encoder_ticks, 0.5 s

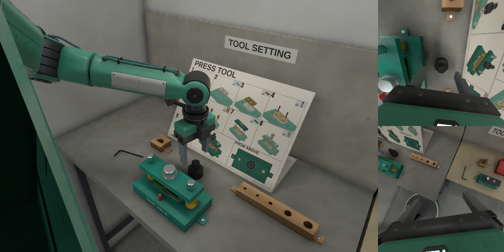R joints 25 36 -31 135 -130 101 12, 453 -154 300, 29 31 -91, 73 -69 0, 110. L joints 25 55 -50 105 55 -81 -46, 476 350 85, -1 0 -100, 100 8 -1, 71. Torso joints 864. Base. Camera 150 -91 555, 47 68 -56, 82 -57 0
2331,2459,1700,3588,568,3201,2179,110,2334,2678,1482,3244,2670,1122,1527,71,864,0,0,2048

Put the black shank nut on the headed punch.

2331,2459,1700,3587,569,3200,2179,110,2321,2660,1469,3217,2640,1155,1518,67,864,0,0,2048
